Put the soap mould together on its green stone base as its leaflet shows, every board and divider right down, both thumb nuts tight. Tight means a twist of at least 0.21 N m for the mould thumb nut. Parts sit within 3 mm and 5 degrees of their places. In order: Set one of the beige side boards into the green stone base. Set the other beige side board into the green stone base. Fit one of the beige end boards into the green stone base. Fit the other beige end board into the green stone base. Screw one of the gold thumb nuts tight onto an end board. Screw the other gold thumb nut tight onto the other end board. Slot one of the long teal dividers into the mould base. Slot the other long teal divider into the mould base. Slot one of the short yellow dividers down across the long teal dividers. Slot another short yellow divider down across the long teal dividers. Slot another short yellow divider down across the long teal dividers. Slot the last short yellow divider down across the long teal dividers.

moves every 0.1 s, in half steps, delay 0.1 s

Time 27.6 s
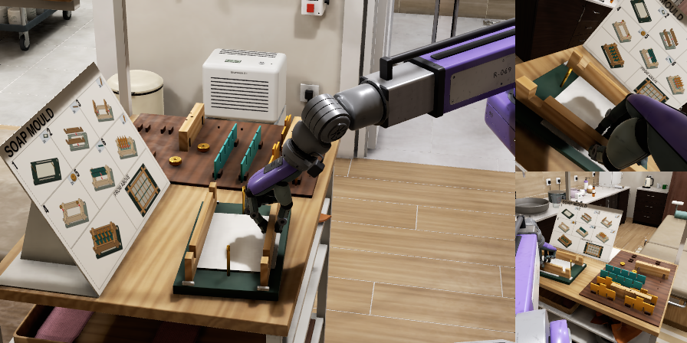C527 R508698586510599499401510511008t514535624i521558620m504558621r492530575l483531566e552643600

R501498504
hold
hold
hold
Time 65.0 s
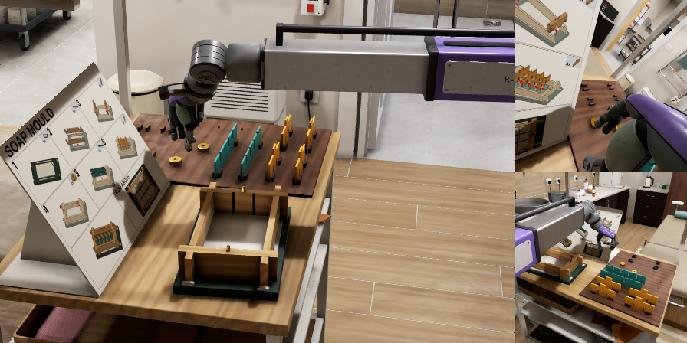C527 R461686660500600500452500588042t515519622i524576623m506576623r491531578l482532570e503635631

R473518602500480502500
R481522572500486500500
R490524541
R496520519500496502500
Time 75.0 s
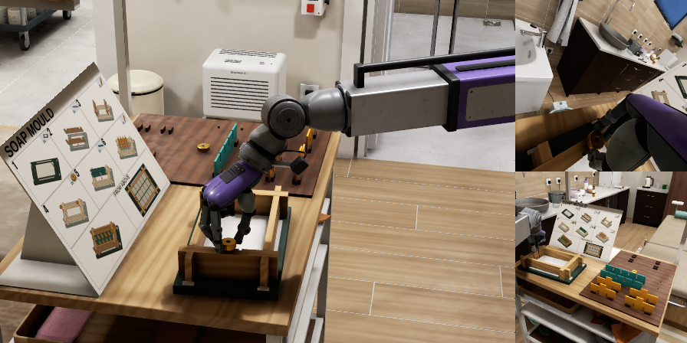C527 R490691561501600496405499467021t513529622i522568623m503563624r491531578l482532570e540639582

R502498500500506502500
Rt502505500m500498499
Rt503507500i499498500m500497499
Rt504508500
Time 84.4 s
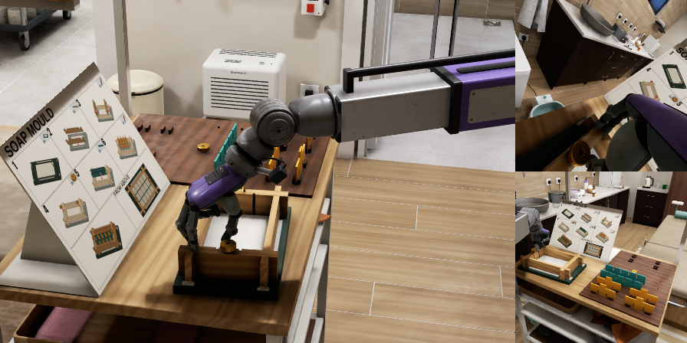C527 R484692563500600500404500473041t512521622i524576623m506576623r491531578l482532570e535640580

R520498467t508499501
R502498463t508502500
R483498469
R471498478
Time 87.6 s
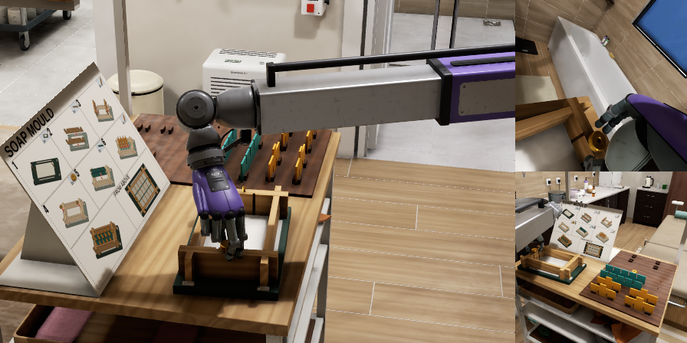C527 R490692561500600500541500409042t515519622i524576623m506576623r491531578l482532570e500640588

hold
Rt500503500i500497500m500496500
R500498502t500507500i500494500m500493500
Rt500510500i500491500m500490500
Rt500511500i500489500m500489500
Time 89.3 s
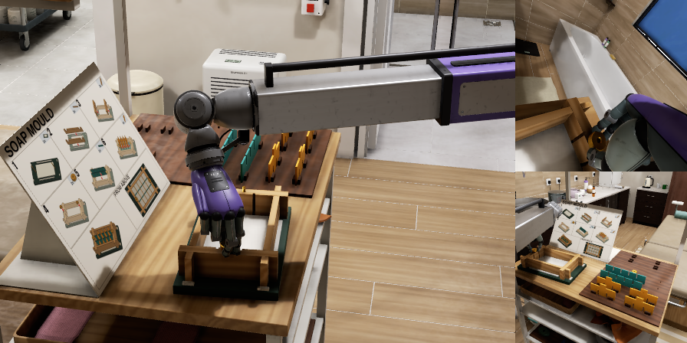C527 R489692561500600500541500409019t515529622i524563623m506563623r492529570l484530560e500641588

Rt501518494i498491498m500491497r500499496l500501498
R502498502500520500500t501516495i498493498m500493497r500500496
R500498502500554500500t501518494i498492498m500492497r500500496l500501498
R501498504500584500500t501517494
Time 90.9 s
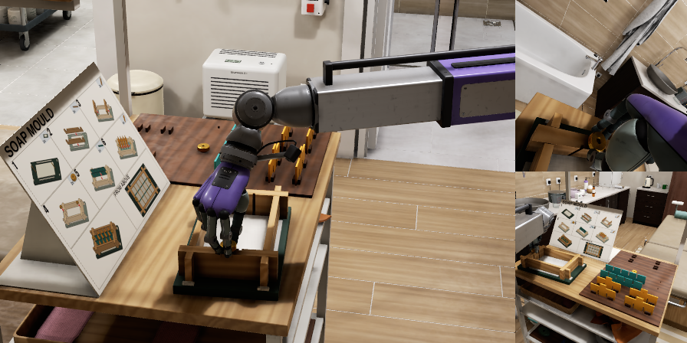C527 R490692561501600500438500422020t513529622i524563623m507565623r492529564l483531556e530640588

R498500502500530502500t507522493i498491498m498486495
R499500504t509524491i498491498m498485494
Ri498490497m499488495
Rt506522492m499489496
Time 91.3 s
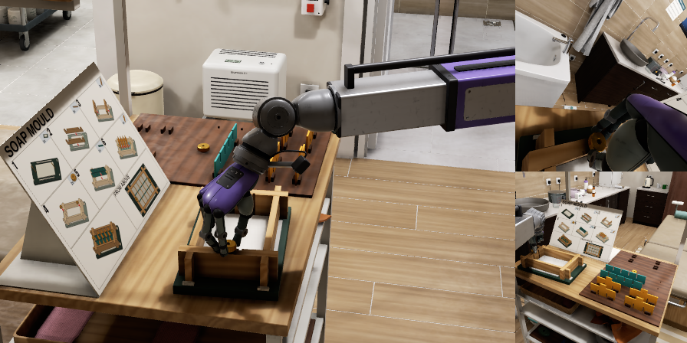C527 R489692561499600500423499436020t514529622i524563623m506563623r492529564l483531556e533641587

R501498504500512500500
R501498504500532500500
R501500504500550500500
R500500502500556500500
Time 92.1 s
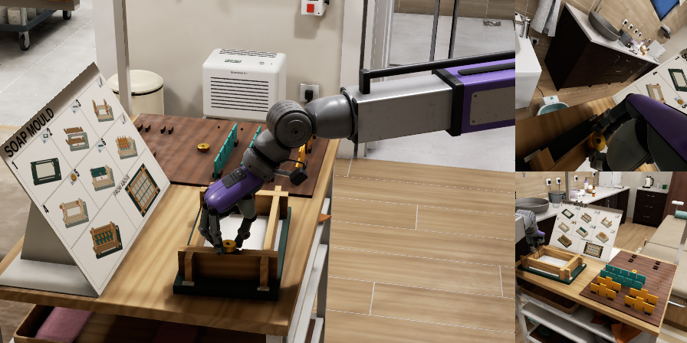C527 R489692561499600500405499468019t512529622i525563623m505562623r492529564l483531556e539641580

Rt510521492m500492496
hold
R502498502500504500500
R502498500500522500500
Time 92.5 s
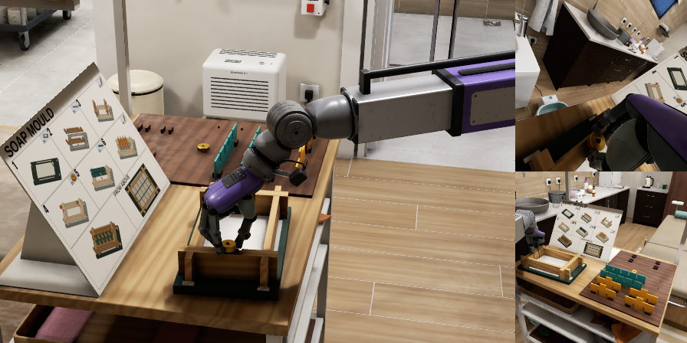C527 R489692561499600500405500469019t514529622i525564623m505562622r492529564l483531556e539641580

R502498500500542500500t508523491i497487497m500492497
R502498500500556500500
R502498500500556500500
R500498500500538500500
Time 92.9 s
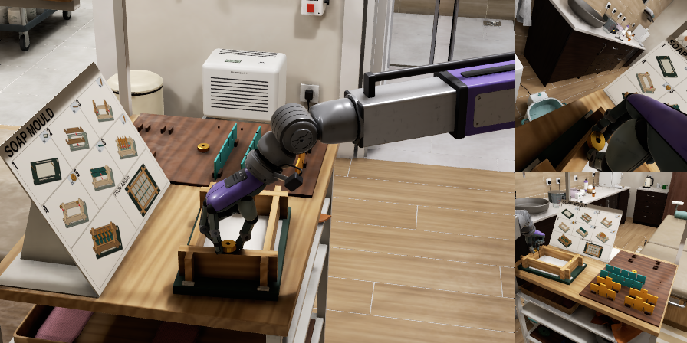C527 R489692561500600500400500494019t513529622i525564623m506562623r492529564l483531556e541640573

R500498500500520500500t511521492i497488497
Rt514520493i497489497
Rt513519494m500492497
Rt513518494i497490497m500493497
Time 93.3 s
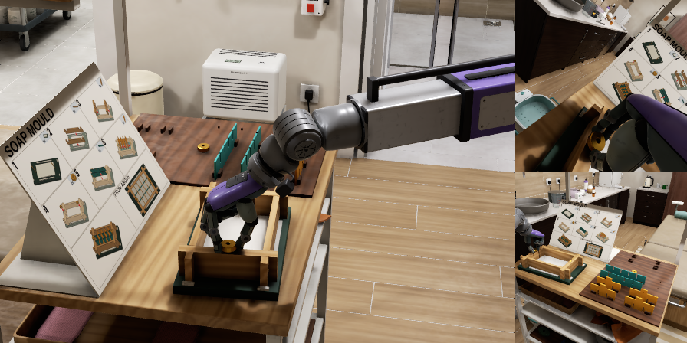C527 R489692561500600500400500507019t511529622i524563623m506562623r492529564l483531556e541640571

R502500500500512500500t512517494i498491497
R502500500500532500500i498491498
R502498500500540500500t513517494
Rt515520493i497488497m500491496
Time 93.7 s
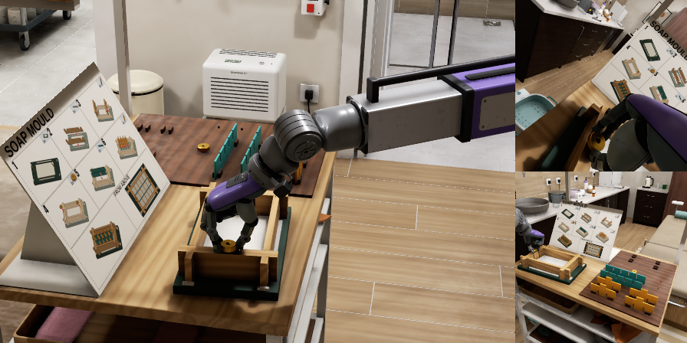C527 R489692561500600501402500518019t509530621i524564623m506563623r492529564l483531556e541640568

hold
Rm500493497
Rt512520493
Rt509515495i499491498m499495498
Rt503505499i500497500m500498500r500500499
Rt500499500i500501500m501500500r500500501
Rm501500500r499500500
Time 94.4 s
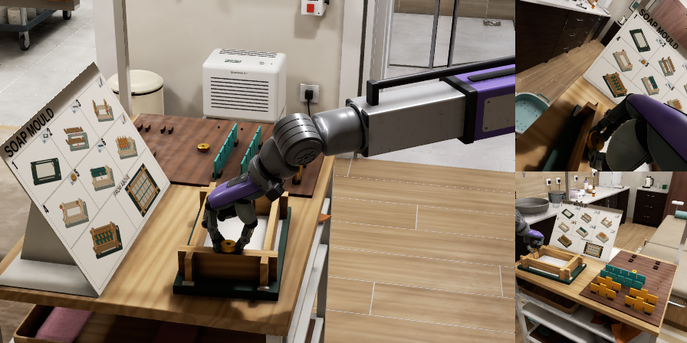C527 R490692561500600501403500525021t512528622i524565623m506563623r492529564l483531556e541640567

Rt501499500i499501500m500500499r500500499
Ri500502500m500501499r500500499
Rt501498499i500503499m500502499
Rt502494500i500507500m500508500r500500503l500499504
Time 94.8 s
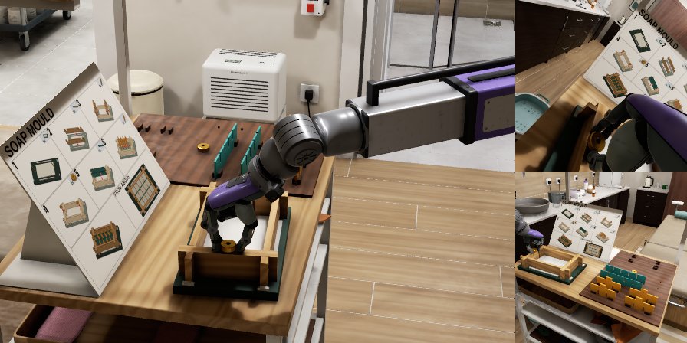C527 R489692561500600501403500525025t512527622i523567623m506565622r492529564l483531556e541640566

Rt503492500m500510500l500500505
Rt503492500m500507500r499501509l500501509
Rt502494500m500502500l500501506
Rt501497500r499501504l500500506
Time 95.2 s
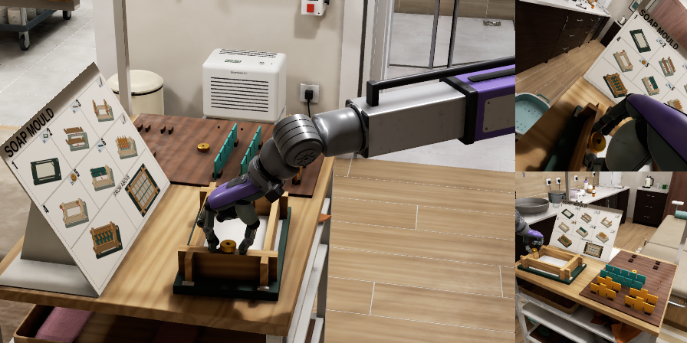C527 R489692561500600500403500525040t516519621i523573623m507574622r492529573l482531564e541640566

Rt500501501i501500500r500501503l500500505
Rt499503501r500501503
R501500504500498500500r500501503
R501500504500480500500t499503500l500501502
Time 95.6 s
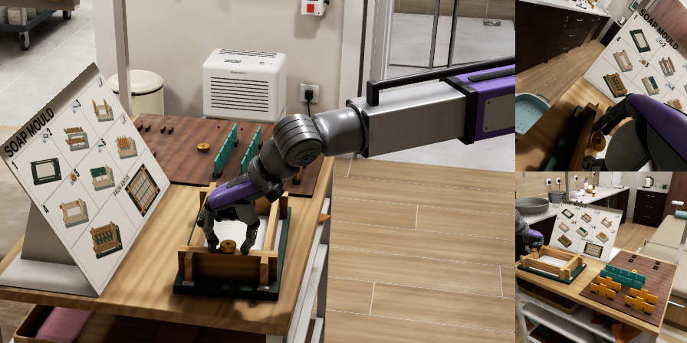C527 R490692561500600500403500525039t516519622i524573623m506573622r491531577l482531568e541640566

R501500504500464500500t499503500l500501502
R501500504498468502500t499503500
R500500502498484502500
Rt498502499
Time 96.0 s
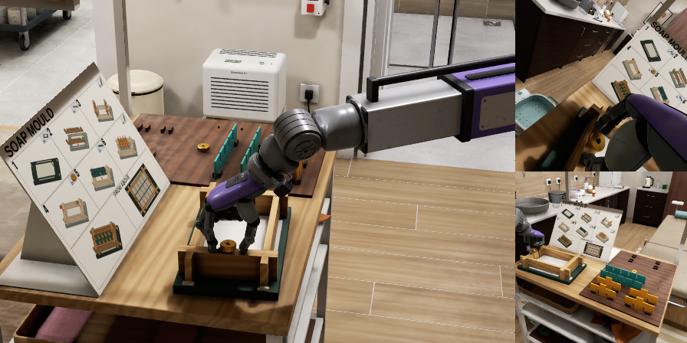C527 R489692561500600500400500508037t516522622i524573623m506573622r491531578l482532570e541640571

hold
Rt498501499
Rt500504500i500493499m500498500
R503500503t500507500i500491499m500494500
Rt500510501i500493500m500491501
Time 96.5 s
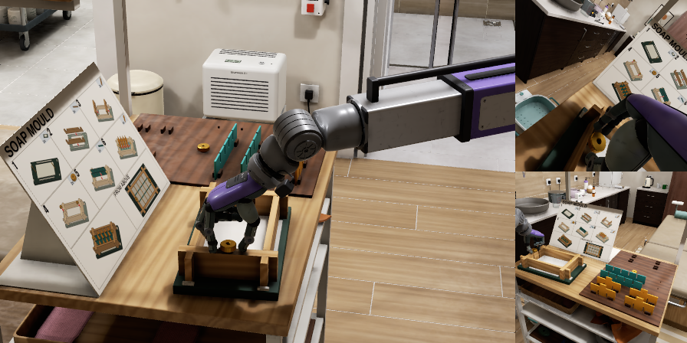C527 R489692561500600500400500508030t515525622i524568623m506571622r491531578l482532570e542640571

R501500504t500504500m500491500
Rt500504500i500502500m500496500
Rt501506498i499496499m500498499
Rt502519494i498489498m499493497r500499497l501500498
Rt503529488i498484496m499487495r500499496l502499496
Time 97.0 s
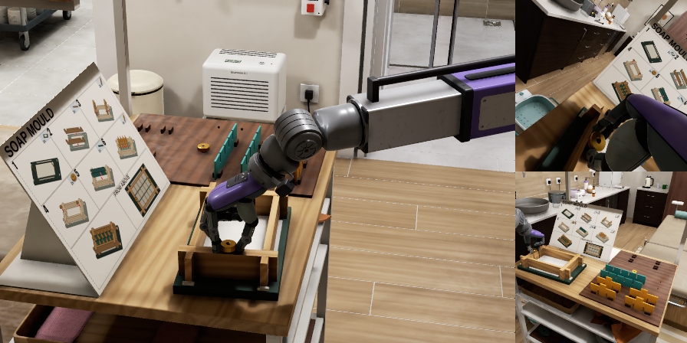C527 R490692561500600500400500508022t515528622i524565623m507565623r491531578l482532570e542641571

Rt504531486i498484495m499486494r500499496
Rt504530487i498485496r500499496l502499496
R501500504500500500500t503527489m500488495r500499496l501499496
Rt503526490i497487497m500489496r500499496l501499496
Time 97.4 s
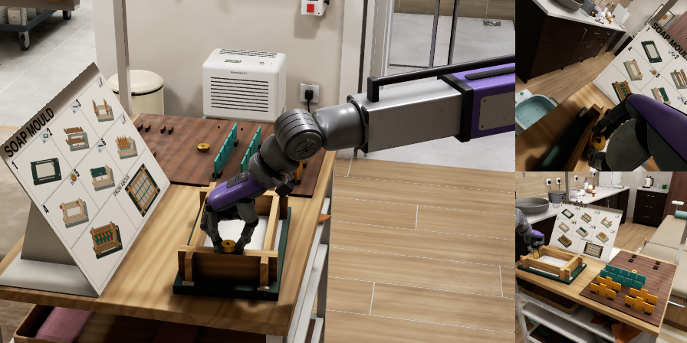C527 R490692561500600500400500508019t515529622i525564623m506563622r492530574l484531564e541640571

Rt502524491m500490496r500499496l501500496
Rt502522492i497488497m499491496r500499496
Rt501519493i498489498m500492497r500499496l500500498
Rt501518494i498490498m500493497r500499496l500500498
Rt501517494r500500496
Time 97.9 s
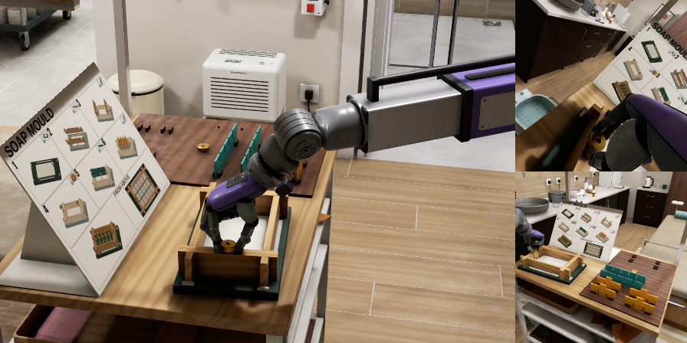C527 R490692561500600500400500508020t515529622i524564623m506564623r492528568l484530558e541640571

Ri499491498r500500496l500501499
Rl500501499
Rr500500497
Rt501518494
R500500502500502500500
R501500504500520500500
R503500503500542500500
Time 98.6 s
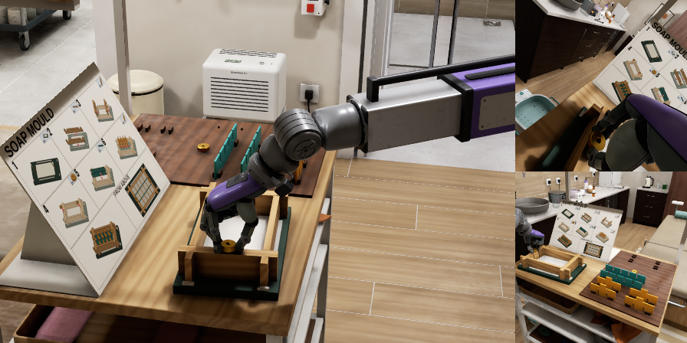C527 R490692561500600500401500511020t515529622i525564623m507564623r492528565l483531556e541640570

R503500503500556502500
R503500503500560502500
R501500504500560500500t507518494m499491497r500501498
R503500503500556500500
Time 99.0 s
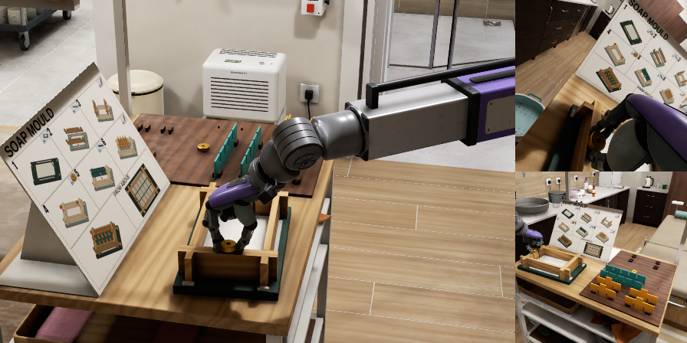C527 R490692561500600499411500546018t510530621i525564623m507564622r492528564l483531556e540640562

R501500504502538500500t510517495i497491498
R502500502
R500500502500506500500t512516495m500494498
hold
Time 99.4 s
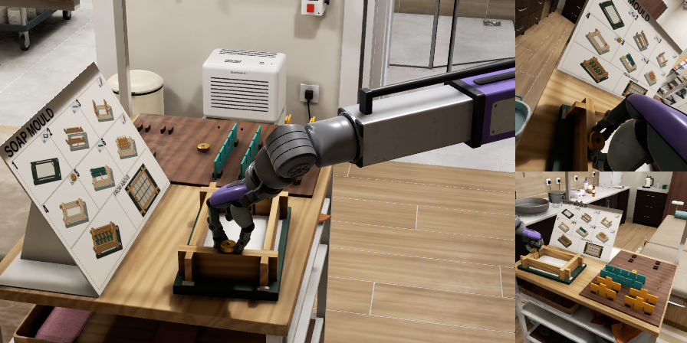C527 R490692561500600500420500560018t509530621i525564623m506563622r492529564l483531556e537640558

Rt513515495m500495498
hold
R502500502500512500500t513515496
R502500502500534500500m499495498
R502500502500540500500
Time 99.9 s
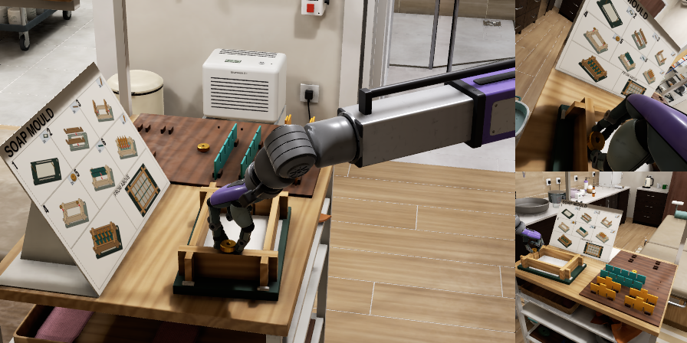C527 R490692562500600500428500569017t509531621i524564623m506562622r492529564l483531556e536640556

R500500500500528500500
hold
Ri498489498m500499500
hold
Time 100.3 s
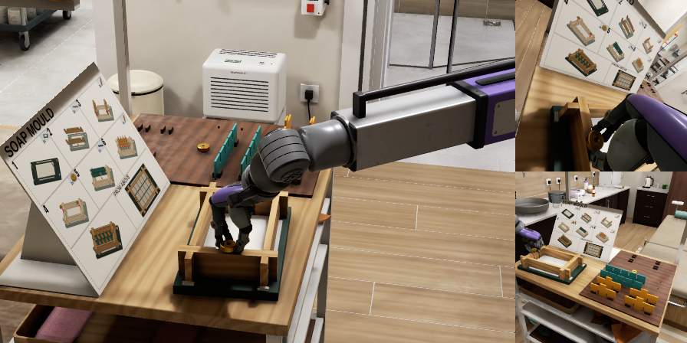C527 R490692562500600500433500575017t509531621i524564623m506561622r492529564l483531556e534640554

R498500498500504502500
R500500498500522502500t512513496i498491498
R500500498500538500500t512512497m500499500
R498500498500536500500i498492498
R498500498t511511497m500500499
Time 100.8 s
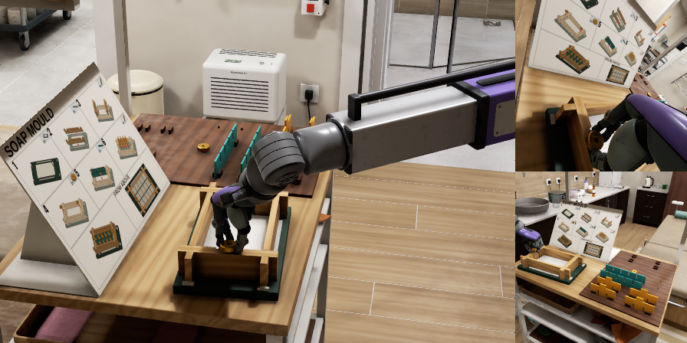C527 R490692561500600500448500586018t510530622i524564623m506561622r492529564l483531556e531641551

Rt510511497
Ri498493499m500499500
Rt511513496m500498500
Rt506506499i499496500m500499500r500500499
Rt500501500i501500500m500500499r500500501
R500500500t500499500m500501499r499500500
Ri500501500m500501500r500500499
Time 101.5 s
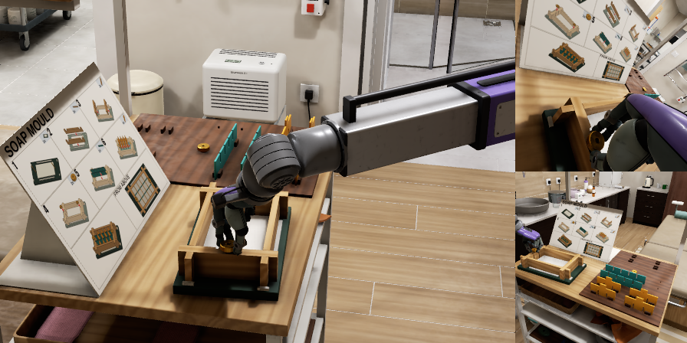C527 R490692561500600501449499586021t509528622i524565623m506563622r492529564l483531556e530641550

Rt501499500i499501500m500502500r500500499
Rt502498500i499502500m500502500
Rt502495500i500507500m500506500r500500501
Rt505491500i500509499m500509501r499501505l500500502
Rt506488500i500509499m500511501r499501506l499500507
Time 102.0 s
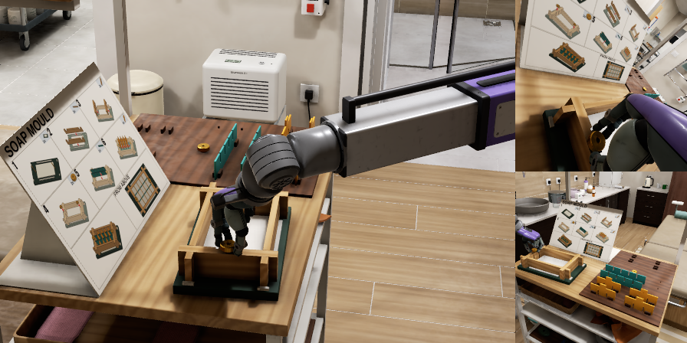C527 R490692561500600501449499586031t511524622i524571623m506569622r492529566l483531557e530641550

Rt504494500m500507501l499501511
Rt502499500i500502500r500500506l500501507
Rr500500505
Rr500501504l500501502
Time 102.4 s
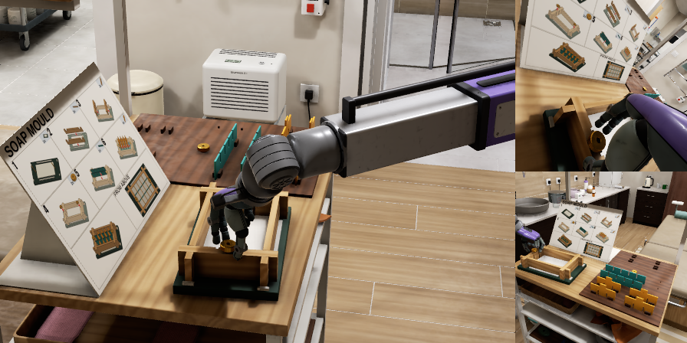C527 R490692561500600501449499586043t515518622i524576623m506576623r492530574l482532566e530641550

Rm501500500r500501503l500501502
Rr500501503l500501505
hold
R500496502
R500494502l500500501
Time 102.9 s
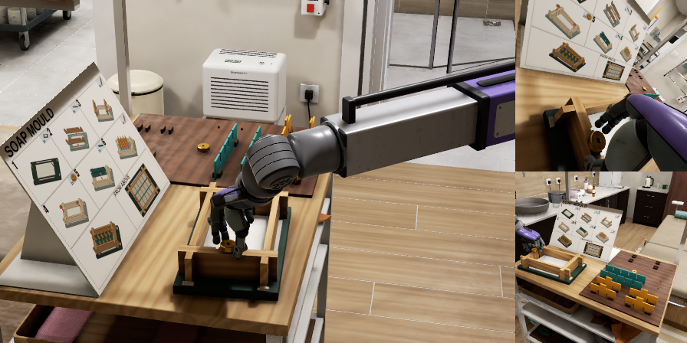C527 R490692561500600501449499586042t515519622i524576623m507576623r492531578l482533570e530641550

R503486503
R503474503
R500466520
R496464546
